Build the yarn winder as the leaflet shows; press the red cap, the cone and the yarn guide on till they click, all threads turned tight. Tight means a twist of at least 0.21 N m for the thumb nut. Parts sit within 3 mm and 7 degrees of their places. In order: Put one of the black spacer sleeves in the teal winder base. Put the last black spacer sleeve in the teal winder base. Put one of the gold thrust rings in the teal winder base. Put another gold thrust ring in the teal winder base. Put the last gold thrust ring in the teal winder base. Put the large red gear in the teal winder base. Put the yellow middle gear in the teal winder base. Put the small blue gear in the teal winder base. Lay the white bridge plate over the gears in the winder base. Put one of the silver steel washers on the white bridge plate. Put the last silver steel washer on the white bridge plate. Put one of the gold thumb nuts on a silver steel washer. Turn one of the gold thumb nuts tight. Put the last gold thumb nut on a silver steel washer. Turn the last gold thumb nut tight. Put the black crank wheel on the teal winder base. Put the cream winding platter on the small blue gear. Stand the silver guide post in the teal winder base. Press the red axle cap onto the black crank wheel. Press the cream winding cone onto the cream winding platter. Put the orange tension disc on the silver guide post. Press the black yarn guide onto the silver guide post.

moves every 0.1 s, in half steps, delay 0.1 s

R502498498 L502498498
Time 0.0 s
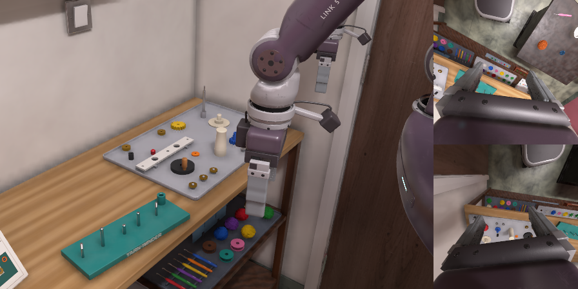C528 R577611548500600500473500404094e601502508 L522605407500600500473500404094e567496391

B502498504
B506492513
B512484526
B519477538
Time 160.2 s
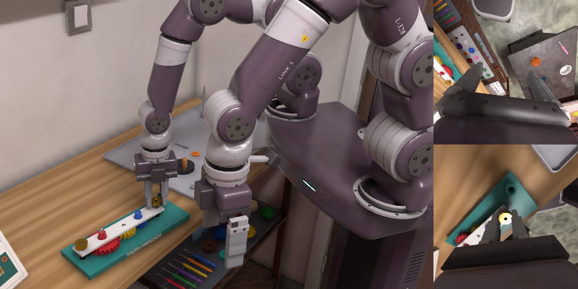C528 R471668485500600500597500526027e497546494 L507627401500600500536500407094e552517415

R502504500
hold
hold
R502502500500550500500
R502500500500598500500
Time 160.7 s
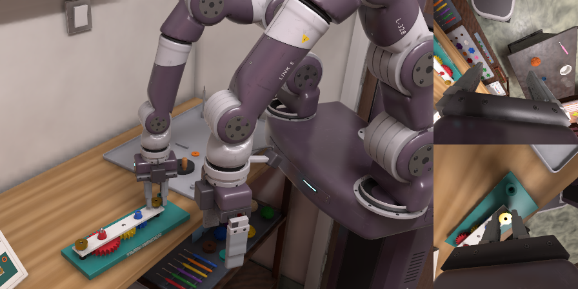C528 R471668485500600500597500526027e496547493 L508627401500600500536500407094e552517415

R502500500500614500500
R502498500500616500500
R502498500500618502500
R502498500500616502500
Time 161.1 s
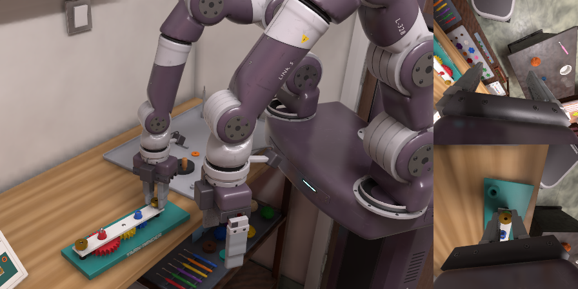C528 R471668485500600500586500450027e496547494 L507627401500600500536500407094e552517415

R502498500500616500500
R502498500500616500500
R502498500500616500500
R502498500500616500500
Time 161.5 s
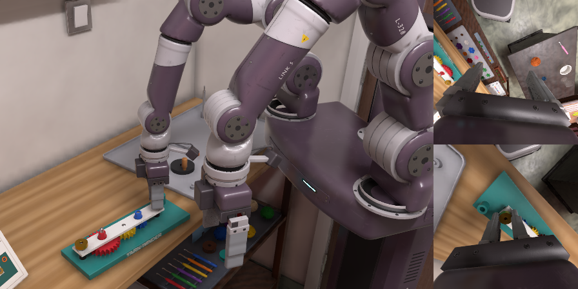C528 R471668485500600500516500401027e497547494 L507627401500600500536500407094e552517415

R502498500500616502500
R502498500500616500500
R502498500500616500500
R502498500500614500500
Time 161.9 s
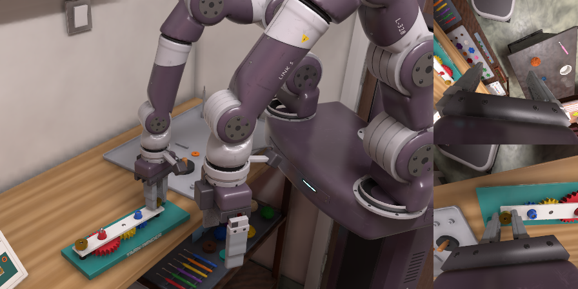C528 R471668485500600500434500425027e497547494 L507627401500600500536500407094e552517415

R502498500500614500500
R502498500500616502500
R502498500500616500500
R502498500500616500500
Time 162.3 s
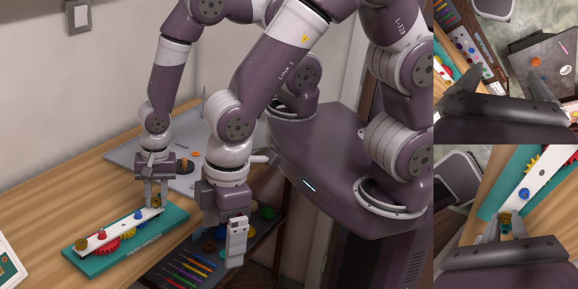C528 R471668485500600500400500502027e497547494 L507627401500600500536500407094e552517415

R502498500500616500500
R502498500500608500500
R502498500500566500500
R502498500500522500500
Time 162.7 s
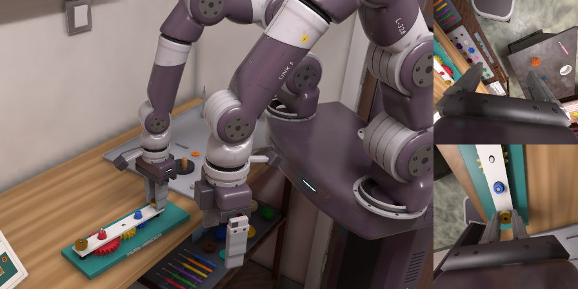C528 R471668485500600500436500577027e496547494 L507627401500600500536500407094e552517415

R502498500500504500500
hold
hold
R502498500500454500510
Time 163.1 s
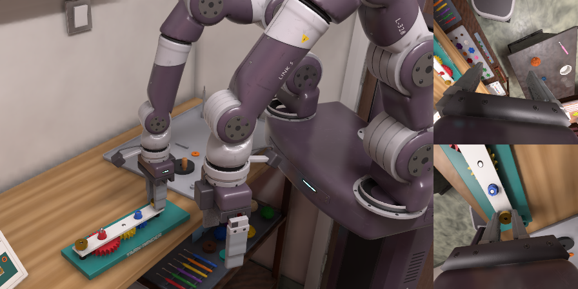C528 R471668485500600500444500583027e496547494 L507627401500600500536500407094e552517415

R502498500500408500500
R502500500500392500500
R502500500500392500500
R502500500500390500500
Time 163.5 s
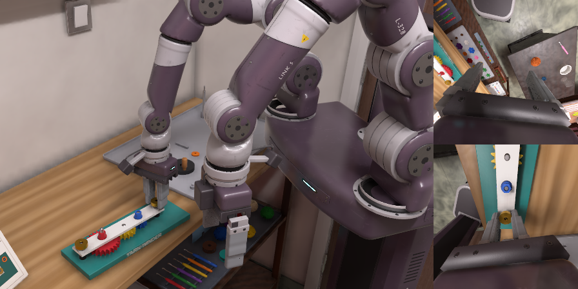C528 R471668485500600500414500551027e496547494 L507627401500600500536500407094e552517415

R502500500500390500500
R502498500500392500500
R502498500500392500500
R500498500500390500500
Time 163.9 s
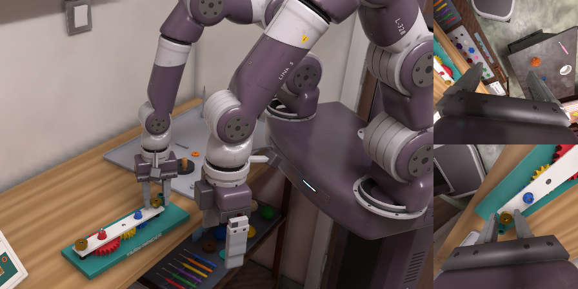C528 R471668485500600500404500472037e496547494 L507627401500600500536500407094e552517415

R502498500500390500500
R502498500500392500500
R502498500500392500500
R502498500500390500500
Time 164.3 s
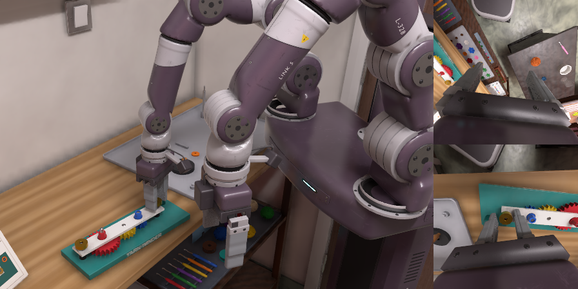C528 R471668485500600500465500406037e496547494 L507627401500600500536500407094e552517415

R502498500500390500500
R502498500500392500500
R502500500500392500500
R502500500500390500500
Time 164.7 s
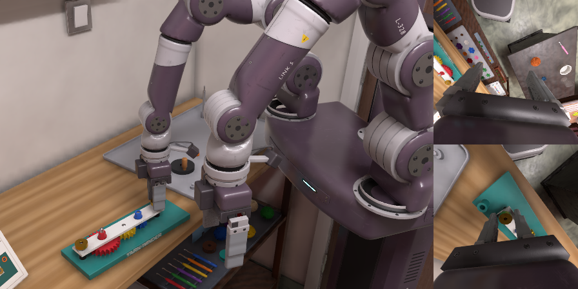C528 R471668485500600500546500411037e496547494 L507627401500600500536500407094e552517415

R500498500500390500500
R500498502502392500500
R502498502502392500500
R502498500500390500500
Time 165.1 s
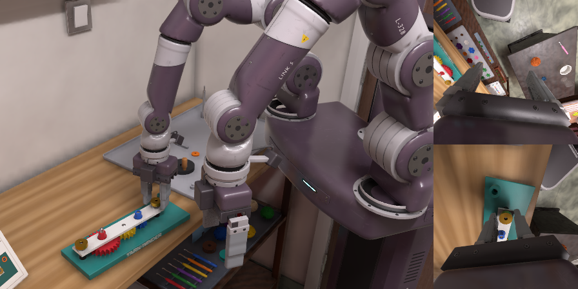C528 R471668485500600500593500464037e496547494 L507627401500600500536500407094e552517415

R502498500500390500500
R502498500500392500500
R502498500500392500500
R502498500500392500500
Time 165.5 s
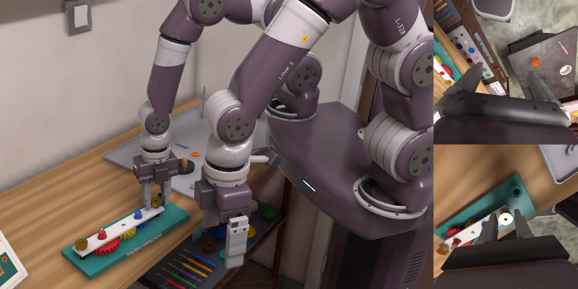C528 R471668485500600500585500553037e496547493 L507627401500600500536500407094e552517415

R502498500500390500500
R502498500500390500500
R502498500500406500463
R500500500498484500500
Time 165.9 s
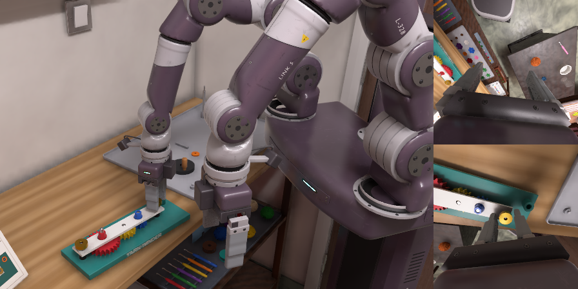C528 R471668485500600501518499598037e496547493 L507627401500600500536500407094e552517415

R500500500498566502500
R500500500500604502500
R500500500500610500500
R500500500500610500500
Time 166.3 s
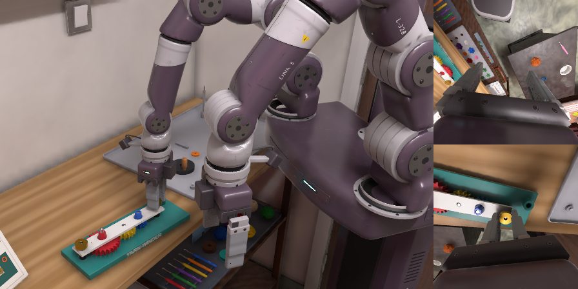C528 R471668485500600500543500590027e496547493 L508627401500600500536500407094e552517415

R502500500500610500500
R502500502500610500500
R502500502500610500500
R502500502500610500500
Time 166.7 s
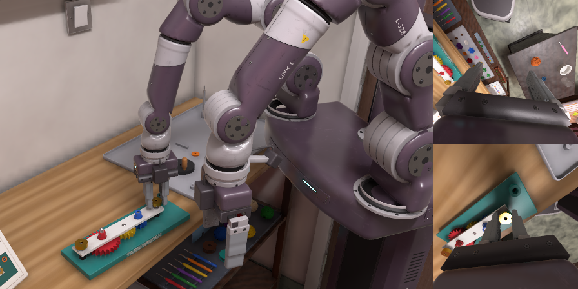C528 R471668485500600500596500529027e496547493 L507627401500600500536500407094e552517415

R502500502500608500500
R502500502500608500500
R502500500500610500500
R502500500500610500500
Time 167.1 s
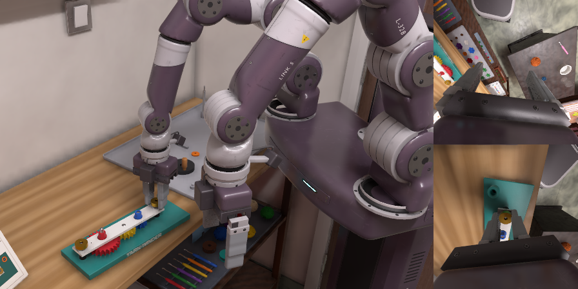C528 R471668485500600500591500459027e496547494 L507627401500600500536500407094e552517415

R502500500500608500500
R504500501500608500500
R504500501500610500500
R504500501500610500500
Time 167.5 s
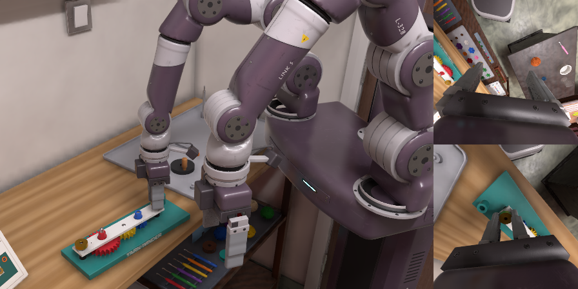C528 R471668485500600500522500402027e496547493 L507627401500600500536500407094e552517415

R504500501500610500500
R504500501500608500500
R504500501500608500500
R502500500500610500500
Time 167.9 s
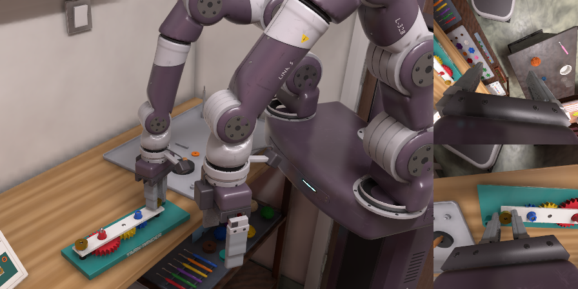C528 R471668485500600500443500418027e496547493 L507627401500600500536500407094e552517415

R502500498500610500500
R502500498500608500500
R502500498500608500500
R502500498500610500500
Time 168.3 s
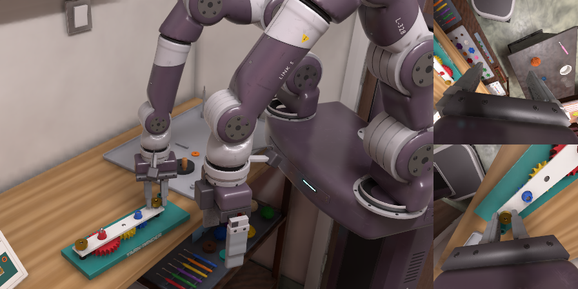C528 R471668485500600500401500487027e496547493 L507627401500600500536500407094e552517415

R502500498500610500500
R502500498500608500500
R502500498500602500500
R500500500500564500500
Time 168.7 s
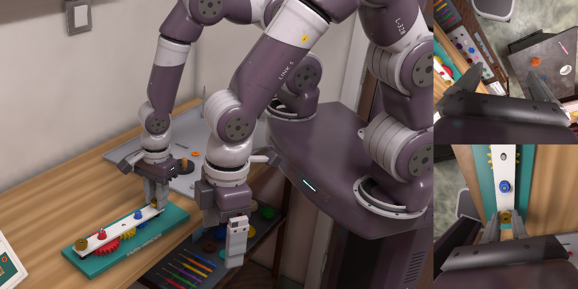C528 R471668485500600500423500564027e496547493 L507627401500600500536500407094e552517415

R500500500500522500500
hold
hold
R500500500500454500510
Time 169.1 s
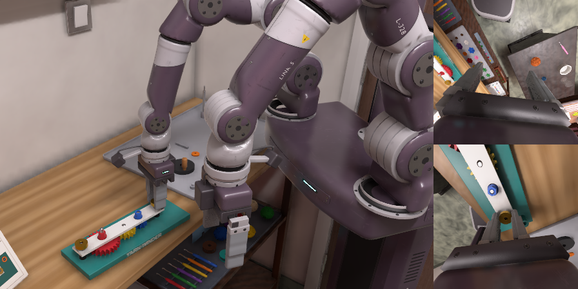C528 R471668485500600500444500583027e496547494 L508627401500600500536500407094e552517415

R500500500500408500500
R500500500500390500500
R502498500500390500500
R504496501500390500500
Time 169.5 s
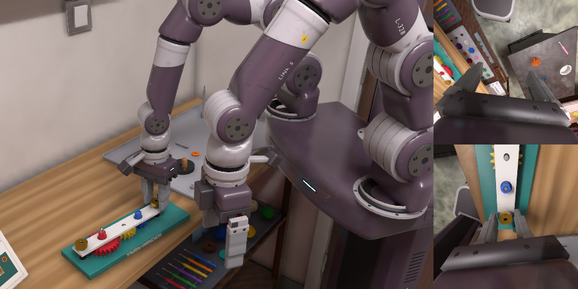C528 R471669485500600500414500552037e496547493 L507627401500600500536500407094e552517415

R502498500500390500500
R500498500498390500500
R500498500498392500500
R502498500500392500500
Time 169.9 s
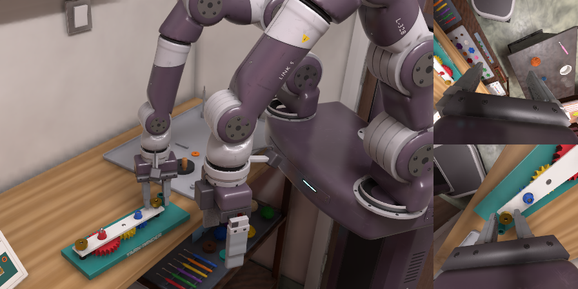C528 R471669485500600500404500471037e496547493 L508627401500600500536500407094e552517415

R502500500500390500500
R502500500500390500500
R502498500500392500500
R502498500500392500500
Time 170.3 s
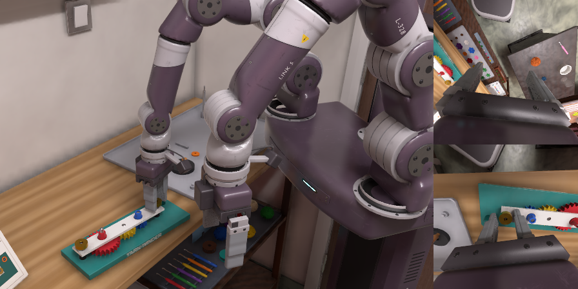C528 R471669485500600500466500406037e496547493 L507627401500600500536500407094e552517415

R502498500500390500500
R502498500500390500500
R502498500500392500500
R502498500500392500500
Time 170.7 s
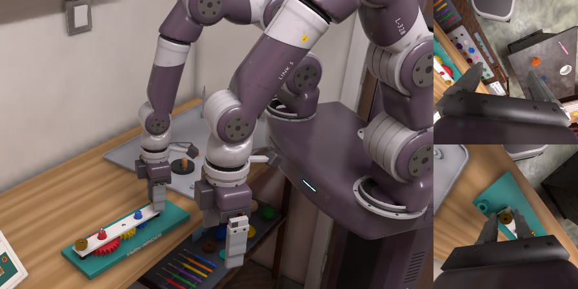C528 R471668485500600500546500411037e496547493 L507627401500600500536500407094e552517415

R502498500500392500500
R502498500500390500500
R502500502500390500500
R502500502500392500500
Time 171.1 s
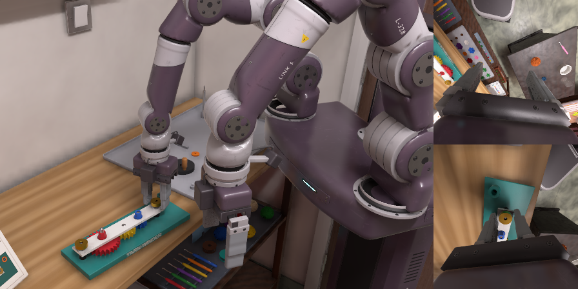C528 R471668485500600500596500474037e496547493 L507627401500600500536500407094e552517415

R502498500500392502500
R502498500500390502500
R502498500500390500500
R500498500500392500500
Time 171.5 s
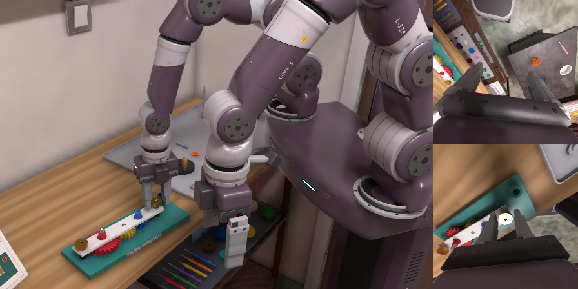C528 R471669485500600500585500553037e496547493 L507627401500600500536500407094e552517415

R500498500500392500500
R502498500500392500500
R502498500500406500463
R502498500500482502500
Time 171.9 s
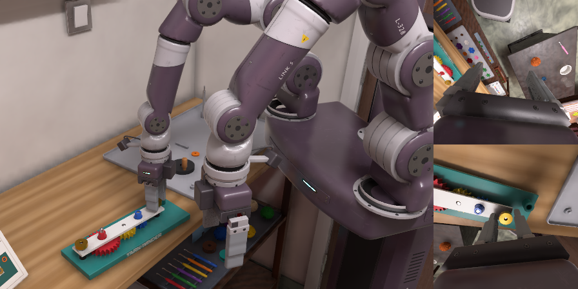C528 R471668485500600500519500598037e496547493 L507627401500600500536500407094e552517415

R502500500500564502500
R502500500500602500500
R502500500500610500500
R502500500500610500500
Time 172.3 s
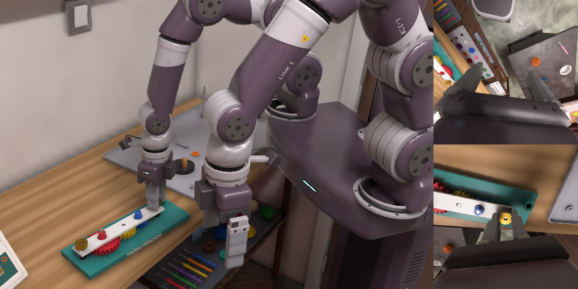C528 R471668485500600500542500591027e496547493 L507627401500600500536500407094e552517415

R502500500500610500500
R502500500500610500500
R502500500500610500500
R502500500500608500500
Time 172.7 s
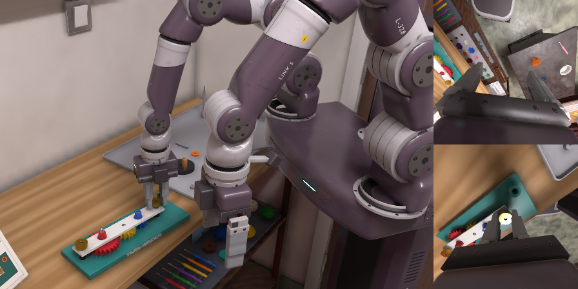C528 R471668485500600500596500529027e496547493 L507627401500600500536500407094e552517415

R502500500500608500500
R502500500500610500500
R502500500500610500500
R502500500500608500500
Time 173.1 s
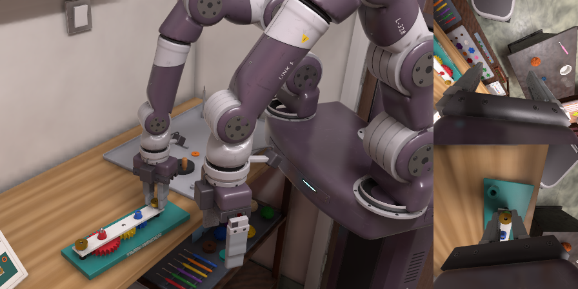C528 R471669485500600500586500449027e496547493 L507627401500600500536500407094e552517415

R502500500500608500500
R502500500500610500500
R502500500500610500500
R502500500500608500500
